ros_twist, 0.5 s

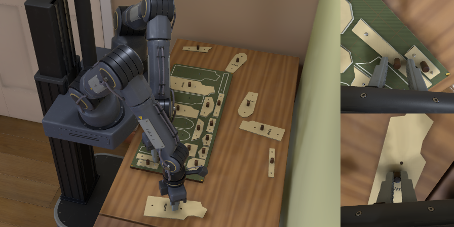R 388 -389 23, 1 0 -100, 50 -87 0, 11. L 293 -216 34, 0 0 -100, -77 -64 0, 30. Base. Camera 612 -1298 1294, -19 71 -68, 97 26 0

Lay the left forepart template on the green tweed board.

right_twist: {linear: {x: -0.006, y: 0.041, z: 0.081}, angular: {x: 0.00, y: 0.00, z: -0.02}}
right_gripper: {position: 0.000}
left_twist: {linear: {x: 0.001, y: 0.039, z: 0.068}, angular: {x: 0.00, y: 0.00, z: 0.04}}
left_gripper: {position: 0.030}
cmd_vel: {linear: {x: 0.000, y: 0.000}, angular: {z: 0.000}}
